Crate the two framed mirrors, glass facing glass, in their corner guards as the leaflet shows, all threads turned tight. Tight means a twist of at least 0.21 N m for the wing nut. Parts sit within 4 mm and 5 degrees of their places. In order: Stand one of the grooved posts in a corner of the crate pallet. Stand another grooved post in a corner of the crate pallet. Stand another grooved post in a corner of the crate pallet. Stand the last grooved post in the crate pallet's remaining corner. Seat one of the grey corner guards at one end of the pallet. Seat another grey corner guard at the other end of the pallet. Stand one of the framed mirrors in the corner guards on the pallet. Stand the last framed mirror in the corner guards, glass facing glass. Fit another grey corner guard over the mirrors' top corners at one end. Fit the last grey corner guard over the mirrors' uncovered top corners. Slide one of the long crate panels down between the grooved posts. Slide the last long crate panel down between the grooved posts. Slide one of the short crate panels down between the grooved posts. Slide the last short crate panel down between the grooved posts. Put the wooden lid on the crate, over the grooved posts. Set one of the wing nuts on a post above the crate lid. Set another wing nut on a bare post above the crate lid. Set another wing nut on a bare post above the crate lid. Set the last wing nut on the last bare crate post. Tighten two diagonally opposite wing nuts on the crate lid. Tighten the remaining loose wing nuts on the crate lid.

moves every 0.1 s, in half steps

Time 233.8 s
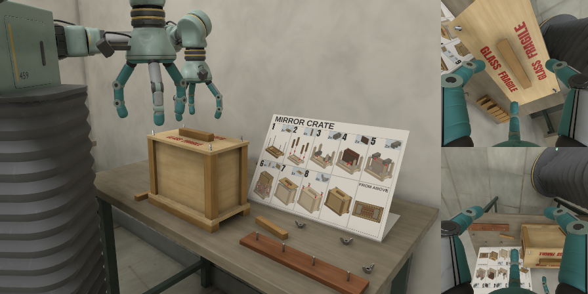C516 R470528414500600500469500595108t500436647i553530646m448531646e431477355 L484543500500600500432500427106t500564647i552470647m449471646e454489564

Rt500507500i489494500m511494500 Lt500492500i490506500m511506500
Rt500508500i490494500m510494500 Lt500492500i490506500m511506498
Rt500508500i490494497m510494497 Lt500492500i490506496m511506494
R497498503t500508500i490494493m510494493 Lt500492500i490506493m510506491
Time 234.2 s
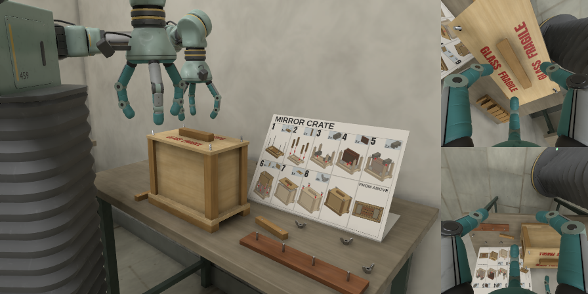C516 R470528414500600500469500595083t500445647i540523646m460524646e431477355 L484543500500600500432500427080t500555647i540477646m463478644e454489564

Rt500508500i490494490m510494490 Lt500491500i489506489m511507488
R499498504t500508500i489494489m511493489 Lt500490497i489506489m510506491
Rt500512494i490494492m510494492 Lt500488493i490506493m505503495
Rt500512491i497498496m504498496 Lt500488490i497502497m503501499
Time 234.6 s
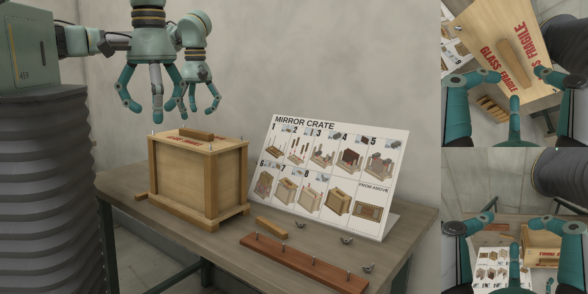C516 R470528414500600500469500595055t500456646i527516634m473515634e431477356 L484543500500600500432500427052t500542644i526485634m475486633e454489564

Rt500511488i498499498m502499498 Lt500487489i497502499m502501500
Rt500512491i498499500m502499500 Lt500489492m502501500
Rt500510494 Lt500494498i497502499m502501499 B502500496
Rt500503502i495497498m505497498 Lt500501503i492504496m507504497 B508498483
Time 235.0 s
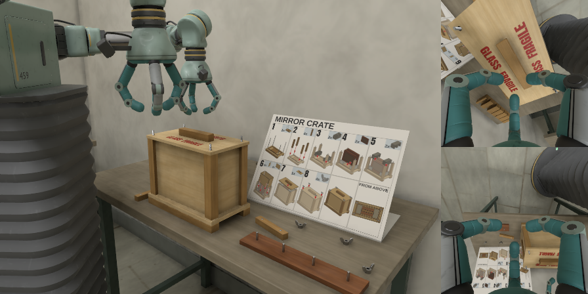C516 R470528414500600500470500595040t500471633i524514633m476514633e431477355 L484543500500600500431500427039t500528633i524487633m477486633e454489564

Rt500494504i499499500m501499500 Lt500504502i499500500m501500500 B516496466
R503500497t500498499 Lt500500498 B523495450
Rt500502497 Lt500497497 B528494439
Lt500495496i500500499m500501499 B530492433
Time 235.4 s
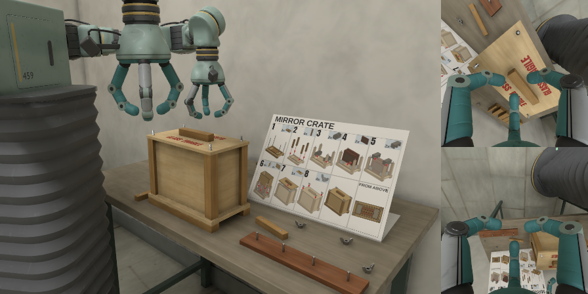C516 R470528398500600500483500598039t500470634i523513633m477513633e424477345 L495544481500600500422500437038t500530634i522487633m478487632e474489548

Rt500504499 Lt500497499i501500500m499500500 B530492434
B527494442
B521495454
B513497471
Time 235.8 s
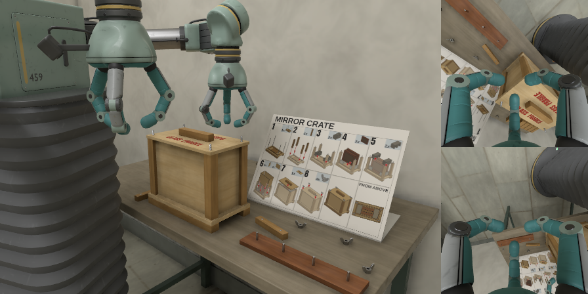C516 R467529375500600501499499600037t500473633i523513633m477513633e411477332 L506544453500600500413500451036t500527633i522487632m478487632e496489524

B506499486
B507502486
B514505472
B524508454
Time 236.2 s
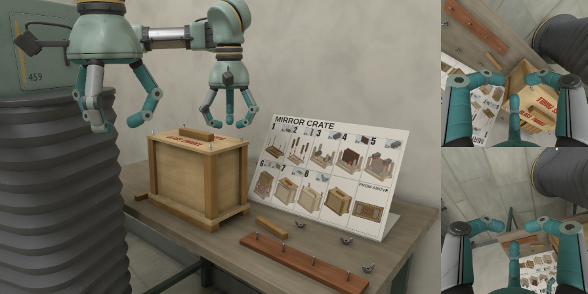C516 R463527371501600500505500600037t500474633i523513633m477513633e407477329 L507542446501600499410500456037t500527633i523487632m477487632e503489516

B531509441
B535510434
B535510435
B531509441
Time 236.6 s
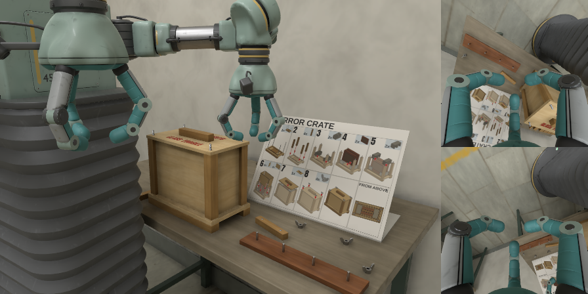C516 R462529354500600500523500597037t500474633i523513633m477513633e397477325 L518544420499600500404499473037t500527633i523487632m477487632e524489491

B524507454
B515504470
hold
hold
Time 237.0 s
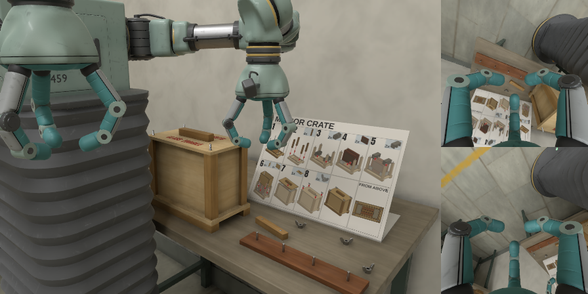C516 R457528346500600500533500595037t500474633i523513633m477513633e390477323 L519543407500600500402500482037t500527633i523487632m477487632e534489476

hold
hold
hold
hold
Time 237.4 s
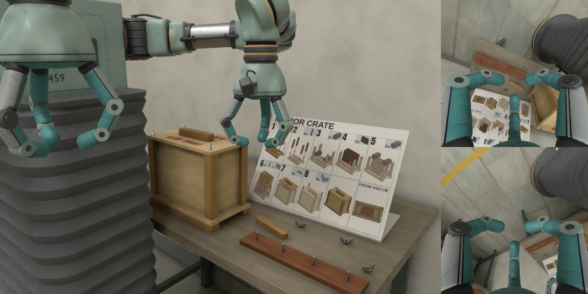C516 R456528347501600500532500595037t500474633i523513633m477513633e391477323 L519543408500600500402500482037t500527633i523487632m477487632e533489476

hold
hold
hold
L499494525500496500500
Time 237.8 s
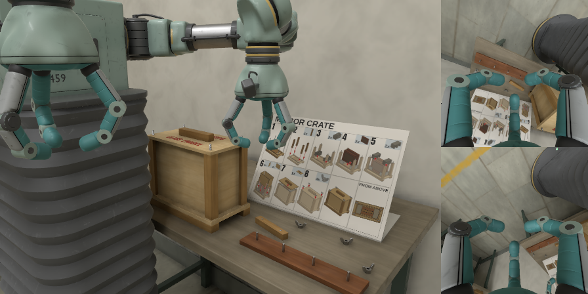C516 R457528346500600500532500595037t500474633i523513633m477513633e391477323 L519543407500600500402500482037t500527633i523487632m477487632e533489477

L504494551500490500500
L510490587500482500500
L514488615500476500500
R500498504 L517484637500472500500
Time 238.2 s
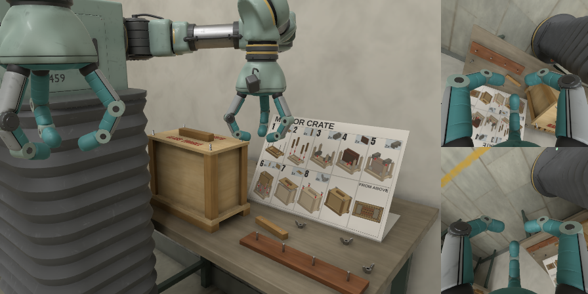C516 R457528346501600500532500595037t500474633i523513633m477513633e391477323 L521542419500600500404500473037t500527633i523487632m477487632e535489489

L516484649500468500500
L515482653500468500500
L515484653500468500500
L515484651502468501500
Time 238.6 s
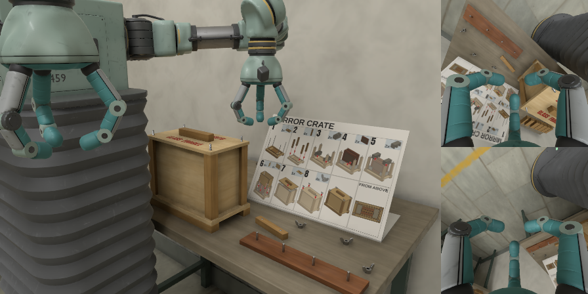C516 R457528347501600500532500595037t500474633i523513633m477513633e391477323 L524540446500600499411500455037t500527633i523487632m477487632e533488516

L515484651502468501500
L515486651502468501500
L515490653502468501500
L515492653500466500500
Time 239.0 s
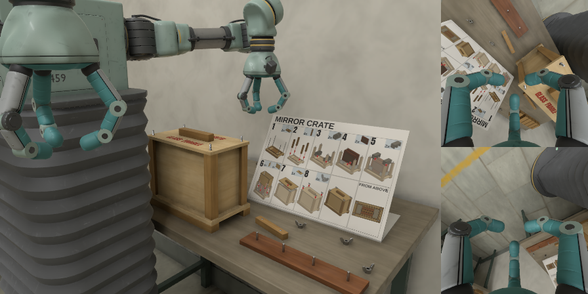C516 R457528347500600500532500595037t500474633i523513633m477513633e391477323 L527538473500600499421500438037t500527633i523487632m477487632e523489543

L515494653500466500500
L515496651500468500500
L515498651502468501500
L515498651502468501500
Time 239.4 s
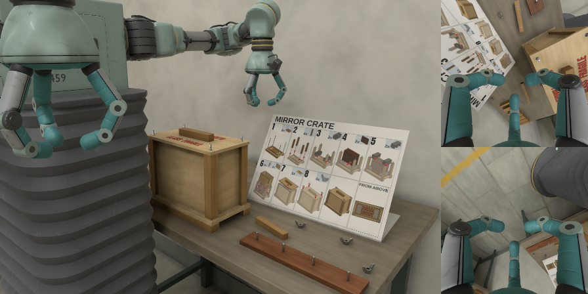C516 R457528347500600500532500595037t500474633i523513633m477513633e391477323 L530537500500600499435499424037t500527633i523487632m477487632e504491565

L515500651503468499500
L513508651503470499500
L514520649503472499500e412504552
L513542642502478501500e420508540
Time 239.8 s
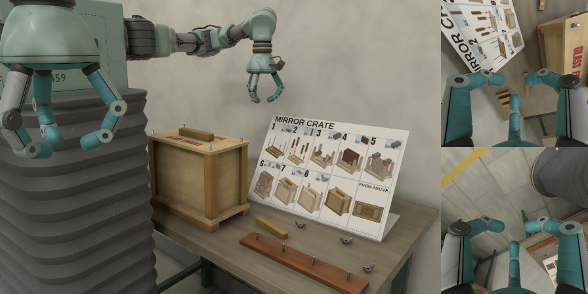C516 R457528347500600500532500595037t500474633i523513633m477513633e391477323 L534539527500600499451499413037t500527633i523487632m477487632e486492578

Re504500501 L514562633500484500500e430514531
L512584620e443520521
L512598609501496498500e456524515
L510608602e466524511
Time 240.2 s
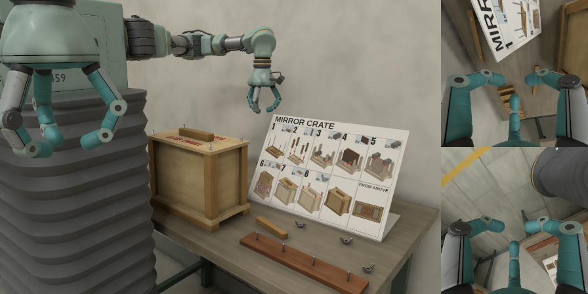C516 R457528347500600500532500595037t500474633i523513633m477513633e391476323 L537553549499600499457499410037t500527633i523487632m477487632e474495583

L509612602e481524506
L507612601e489530502
L509610602e499534497
L509608600e507536494
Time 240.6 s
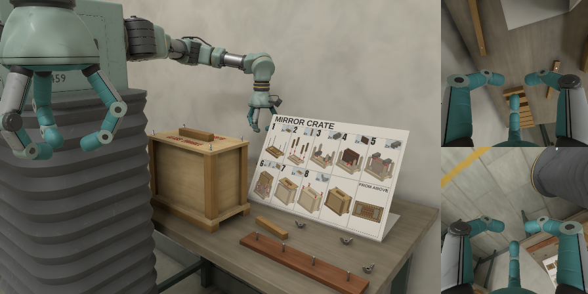C516 R457528347500600500532500595037t500474633i523513633m477513633e391477323 L539574567499600499457499410037t500527633i523487632m477487632e471500583

L509610602e521538489
L509610600e530544483
L510606598e536548477
L507584578
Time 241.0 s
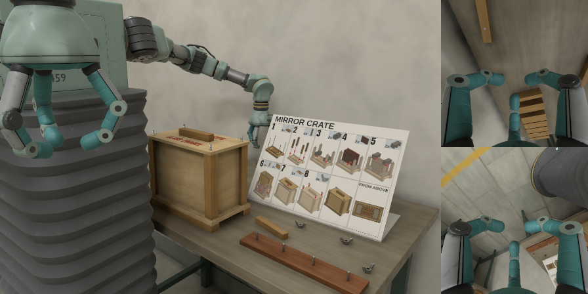C516 R457528347500600500532500595037t500474633i523513633m477513633e391477323 L541594585499600499457499410037t500527633i523487632m477487632e476508581

L504560557
L503540542
L503534537e515552478
L502532533e505570474
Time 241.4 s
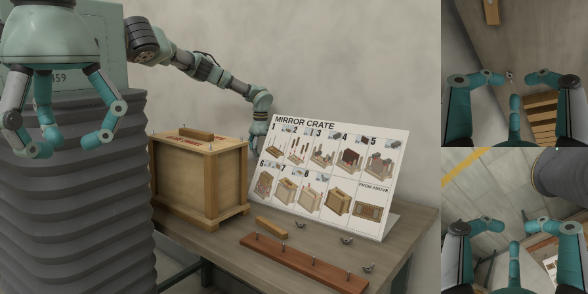C516 R457528347500600500532500595037t500474633i523513633m477513633e391477323 L542604595500600500457500410037t500527633i523487632m477487632e481514577

L500532528e507578471
L499524519e509554476
hold
hold
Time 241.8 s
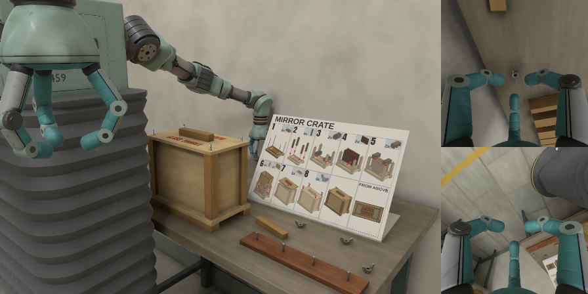C516 R457528347500600500532500595037t500474633i523513633m477513633e391477323 L542609599500600499457499410037t500527633i523487632m477487632e482524573

hold
hold
hold
hold
L496496499
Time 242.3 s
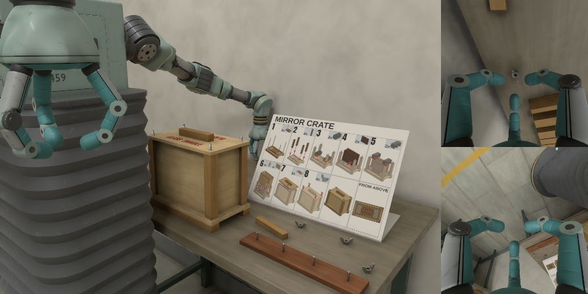C516 R457528347500600500532500595037t500474633i523513633m477513633e391477323 L542609599500600500457500410037t500527633i523487632m477487632e481525573

L497496497
hold
hold
hold
L497518503e506528483
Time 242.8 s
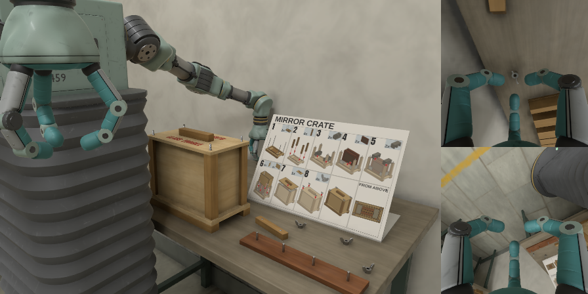C516 R457528347500600500532500595037t500474633i523513633m477513633e391477323 L542609598500600500457500410037t500527633i523487632m477487632e481524574

L497540503e514552469
L496554500e519562460
L496548499e521548463
L498528499e516528474
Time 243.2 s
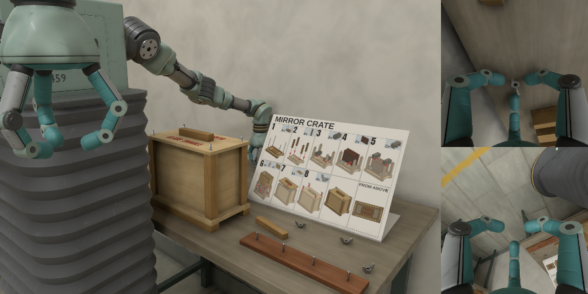C516 R457528347500600500532500595037t500474633i523513633m477513633e391477323 L542618599500600499457499410037t500527633i523487632m477487632e484533568

hold
hold
L496500499
hold
Lt500496501i497502501m503502501
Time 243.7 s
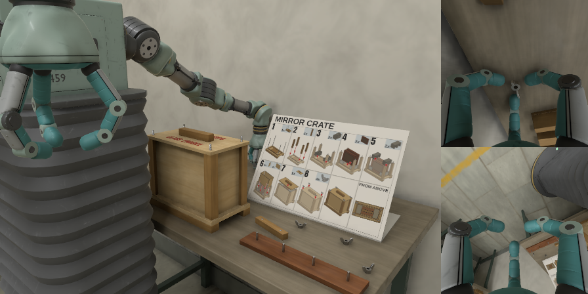C516 R457528347500600500532500595037t500474633i523513633m477513633e391477323 L542618599500600500457500410036t500526632i522487632m477487632e485535567

Lt500495500i496502500
Lm504502500
Lt500497500i496502500m504502500
Lt500497500i496502500m504502500
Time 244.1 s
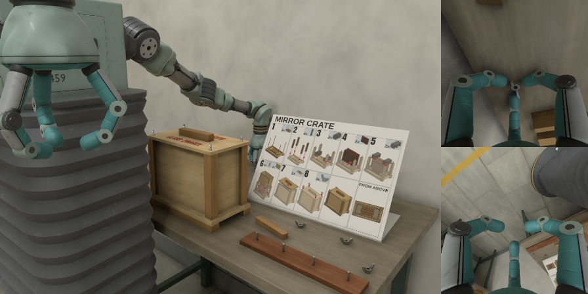C516 R457528347500600500532500595037t500474633i523513633m477513633e391477323 L542618599500600500457500410027t500521632i519489632m481489632e485535567

hold
Lt500497500i496502500m504502500
L496500500t500497501i496502501m504502501
Lt500497501i496502501
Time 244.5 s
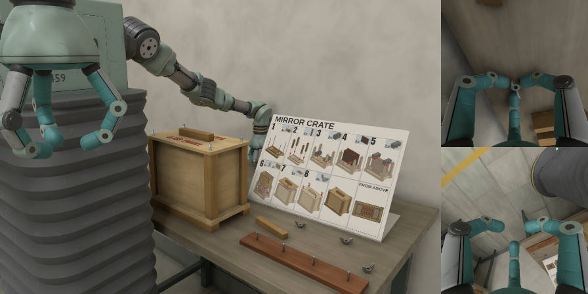C516 R457528347500600500532500595037t500474633i523513633m477513633e391477323 L542618599500600500457500410019t500518632i514491632m485491632e485535567

Lt500496501i496502501m504502501
Lt500496500i496503500m504503500
Lt500496500i496503500m504503500
Lt500501500i500501500m504503500
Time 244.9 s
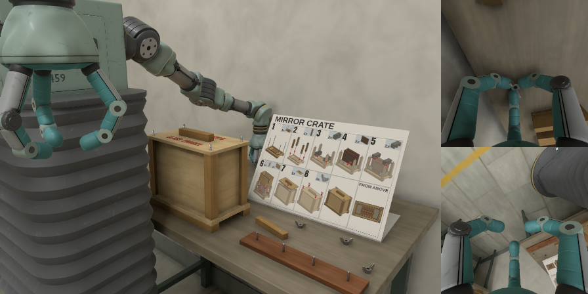C516 R457528347500600500532500595037t500474633i523513633m477513633e391477323 L542618599500600500457500410011t500515633i511493633m489493633e485535567

Lt500499499i498501499m502501499
Lt500497497i496503496m504503496
hold
L496498499t500496498m504503497
